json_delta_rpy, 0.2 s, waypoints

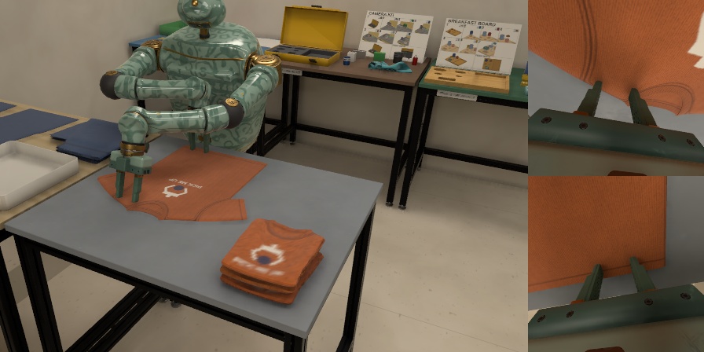R 346 92 17, -1 0 -100, 0 -100 0, 45. L 729 90 17, 31 0 -95, -1 100 0, 45. Base. Camera 1633 915 686, -81 -36 -45, -42 91 3

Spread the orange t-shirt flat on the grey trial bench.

{"right": {"position": {"x": 0.6, "y": 0.1, "z": -2.5}}, "left": {"position": {"x": 0.6, "y": 0.1, "z": -2.7}, "rotation": {"roll": -0.1, "pitch": 0.0, "yaw": 0.0}}}
